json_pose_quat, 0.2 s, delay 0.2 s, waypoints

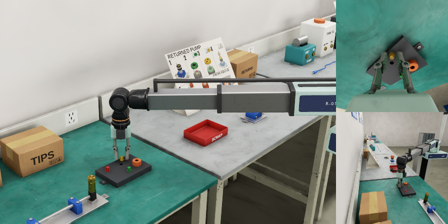R 635 -689 43, 0 0 -100, -75 66 0, 25. Base. Camera 1618 536 949, -64 -64 -42, -71 70 2
{"arm": {"position": [0.635, -0.689, 0.043], "rotation": [0.001, 0.414, -0.910, -0.001], "gripper": 0.025}, "base": [0.000, 0.000, 0.000]}

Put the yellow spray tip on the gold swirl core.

{"arm": {"gripper": 0.002}, "base": [-0.001, 0.000, 0.000]}
